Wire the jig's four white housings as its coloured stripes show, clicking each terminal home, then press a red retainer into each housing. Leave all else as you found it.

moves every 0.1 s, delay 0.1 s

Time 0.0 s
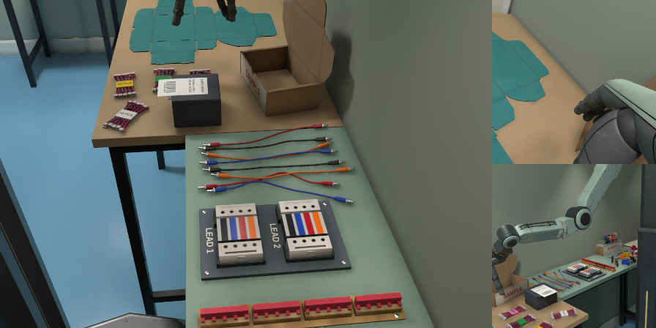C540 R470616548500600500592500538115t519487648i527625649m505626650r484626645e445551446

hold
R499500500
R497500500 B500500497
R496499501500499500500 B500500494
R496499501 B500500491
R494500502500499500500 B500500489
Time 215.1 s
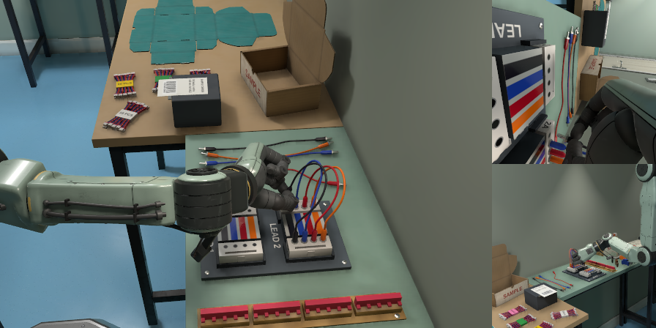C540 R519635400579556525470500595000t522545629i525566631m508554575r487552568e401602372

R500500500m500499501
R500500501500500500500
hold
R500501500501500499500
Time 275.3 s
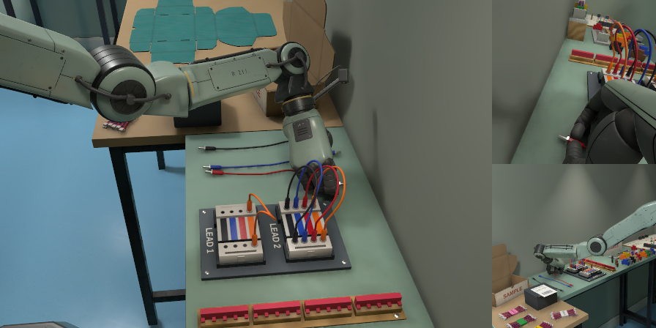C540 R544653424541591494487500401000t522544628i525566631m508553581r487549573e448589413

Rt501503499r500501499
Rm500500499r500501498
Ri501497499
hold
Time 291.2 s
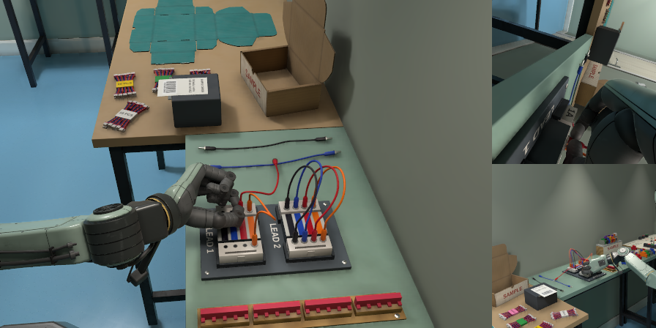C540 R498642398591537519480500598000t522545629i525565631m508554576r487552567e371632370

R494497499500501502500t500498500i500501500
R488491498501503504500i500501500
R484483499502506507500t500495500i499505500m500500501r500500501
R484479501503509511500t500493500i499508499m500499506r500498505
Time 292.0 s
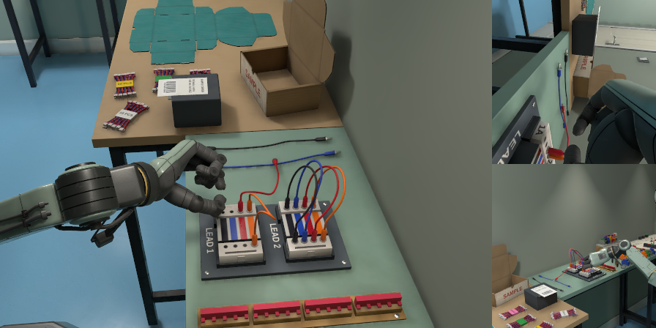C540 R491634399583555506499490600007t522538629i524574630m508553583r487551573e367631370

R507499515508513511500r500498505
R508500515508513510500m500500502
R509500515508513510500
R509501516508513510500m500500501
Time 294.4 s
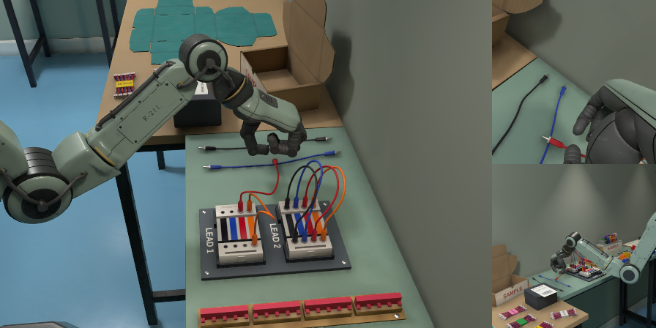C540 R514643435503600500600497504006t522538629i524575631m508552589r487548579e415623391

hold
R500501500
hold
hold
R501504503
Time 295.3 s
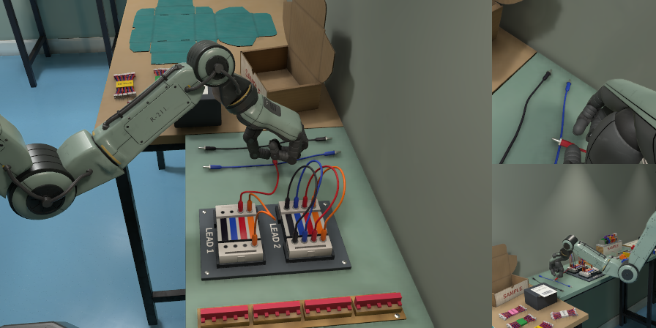C540 R515648438500600502600500499006t522538629i524575631m508552589r487548579e416622392

R500507498
R500506497
R500504498500499500500
hold
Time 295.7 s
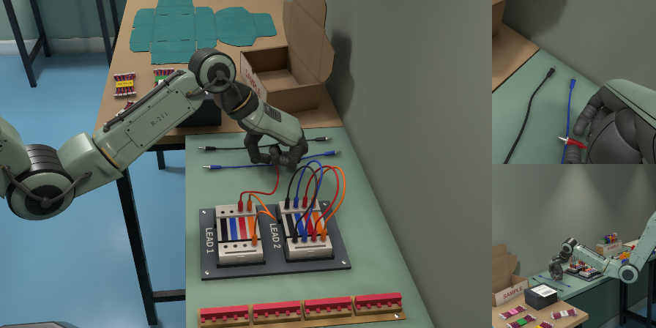C540 R515651438500600502600500499006t522538629i524575631m508552589r487548579e415622391

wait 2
Rt500503500i500497500
Rt500505500i500495500
hold
Rt500503500i500495500
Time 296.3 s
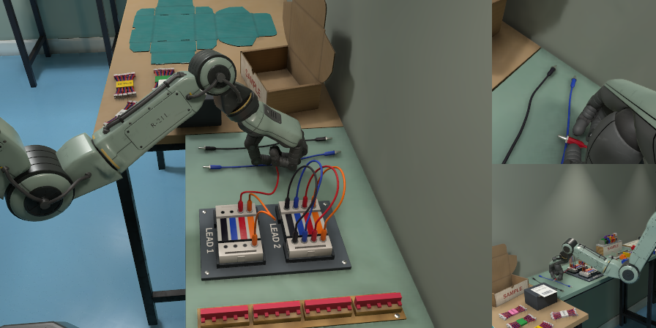C540 R515651438500600502600500500002t522541629i524572631m508552589r487548579e415622391

Rt500502500i500495500
Rt500503500i501495500
Rt500503500i501495500
Rt500504500i500498500
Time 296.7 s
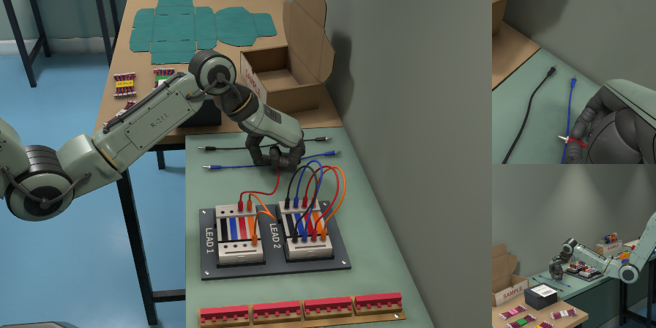C540 R515651438500600502600500500000t522543629i525567631m508552589r487548579e415622391

Rt500501499i500498499
Rt501503497i501496497m500500497r500500497
Rt501503497m500500496r500500496
Rt501505497i501495497
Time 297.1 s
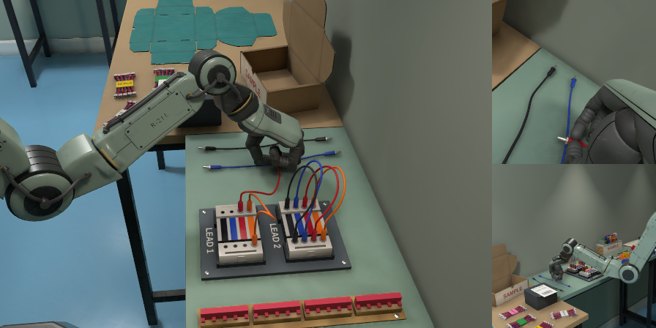C540 R515651438500600502600500500000t522544629i525566631m508552589r487548579e415622391

Rt501505498m500500496r500500497
Rm500500496r500500497
Rr500500497
Rm500500496r500501497
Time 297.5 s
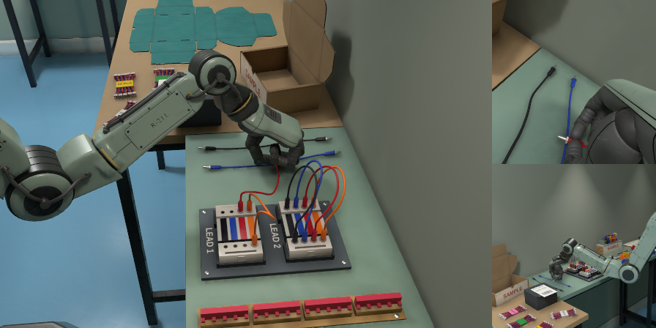C540 R515651438500600502600500500000t522544628i525565630m508552583r487549574e415622391

Rm500500496r500501497
hold
Rm500500497r500501497
hold
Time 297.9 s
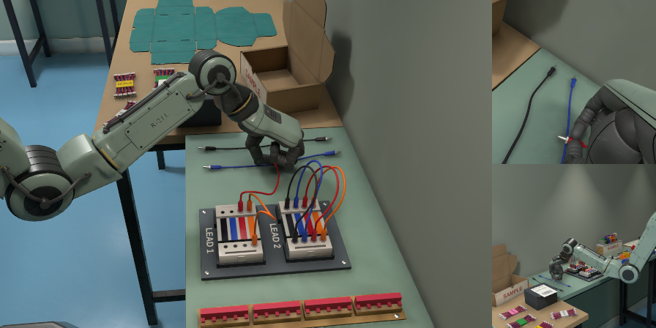C540 R515651438500600502600500500000t522544628i525565630m508552579r487549571e415622391

Rm500501498r500501498
R500499500
R500496500m500501499r500501499
R500492500
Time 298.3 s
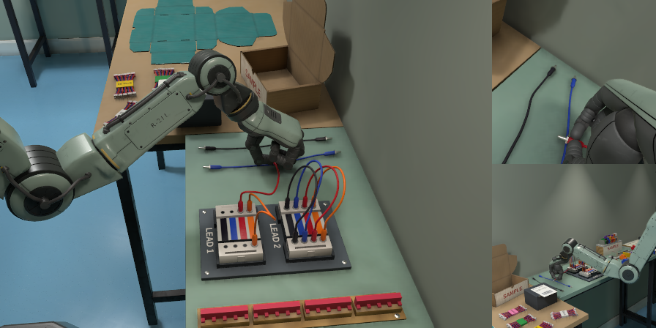C540 R515651438500600502600500500000t522544628i525565630m508553576r487551568e415622391

R500489500
R500487500
R500485500
R500487500
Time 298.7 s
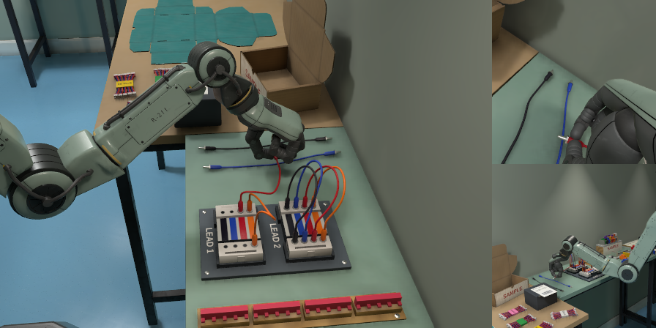C540 R515646438500600502600500500000t522544628i525565630m508554576r487551568e416621392

R500491500
R500495500
hold
hold
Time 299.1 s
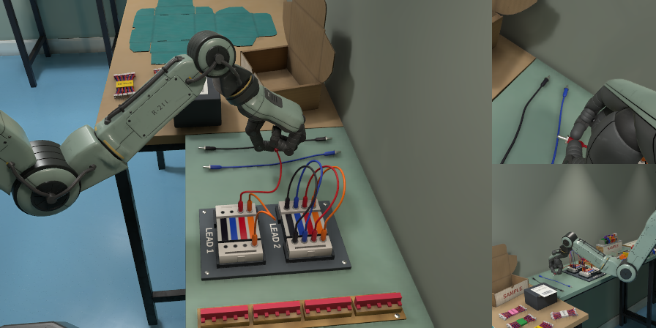C540 R515643438500600502600500500000t522544628i525565630m508554576r487551568e417621393

R500495500497497499500t501506498i501494498
R499489500493493498500t501508496i501492496
R499485501491490497500
R499484501490488496500t501509496
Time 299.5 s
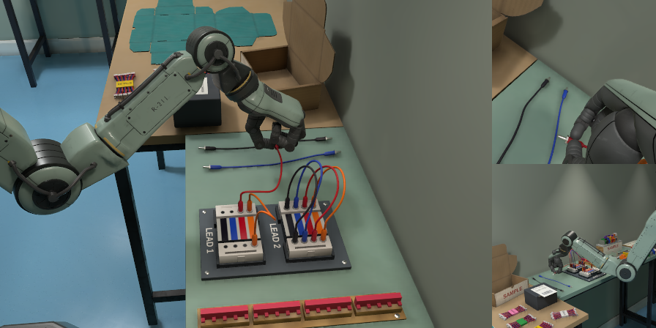C540 R515640438502600497600499505000t522545629i525565631m508554576r487551568e418621393

R498483499490487495500
R498484498490486495500
R497485498491485495500
R497486497491485495500
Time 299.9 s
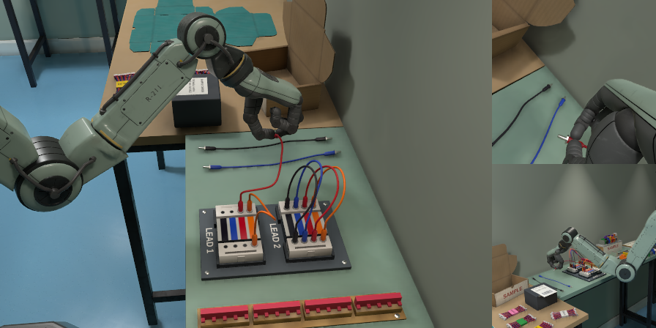C540 R515633437511598483596494526000t522545629i525565631m508554576r487551568e417620395

R496488494492485494500t501506497i501494497
R494490492493485494500t501504498i501496498
R491491487493485494500t501505498i501495498
R487493483494485493500i501495497
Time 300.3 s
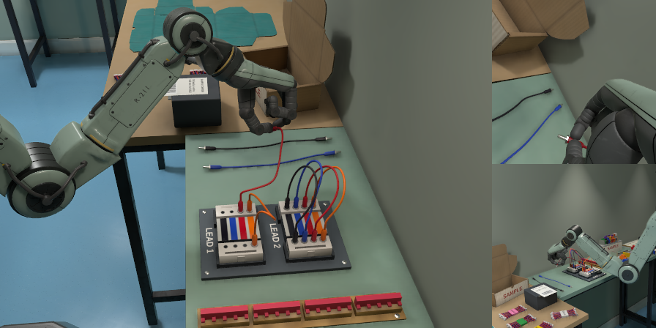C540 R513627434525594475587490548000t522545629i525565631m508554576r487551568e414622392

R483495478494485493500i501494497
R479497474494484494500t500506497
R475500470495484494500t501507496i502493496
R473501466496485494500t501508496i502492496
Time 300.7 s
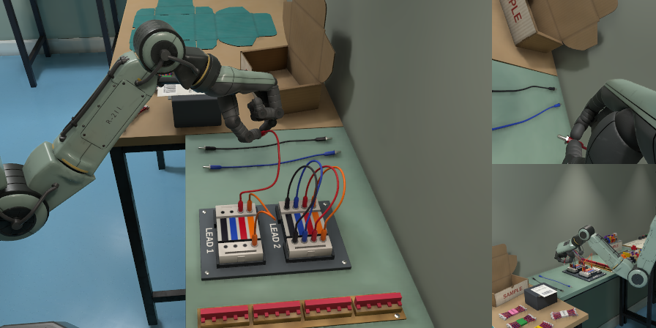C540 R505624423543587475569487571000t522545629i525565631m508554576r487551568e400629380

R473503464496485494500t501509496i501491495
R475504463495485494500i501491495
R480506464495485494500
R485507465495485493500
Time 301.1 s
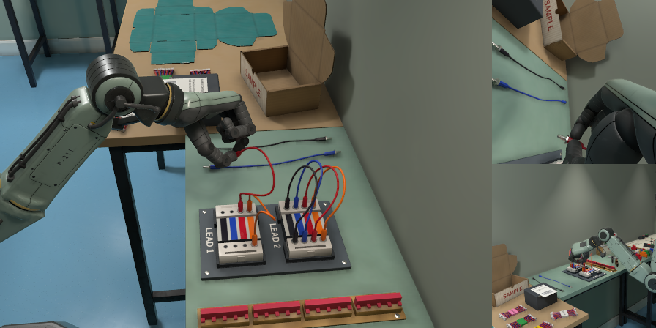C540 R495625409555581480551486585000t522545629i525565631m508554576r487551568e386632372

R491508467495485493500
R496508469494485493500
R502509471494485492500
R507510473495485491500
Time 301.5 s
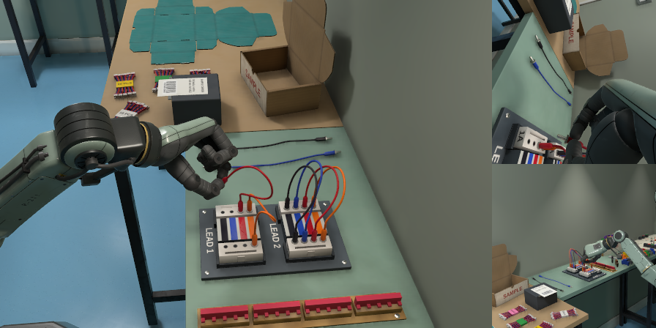C540 R491627395568573490528488595000t522545629i526565631m508554576r487551568e375632369

R510512473496485491500t501508496i501492495
R512512474496486492500t500505497i500495497
R513512478496487492500t501504498i500496498
R513512482497489493500
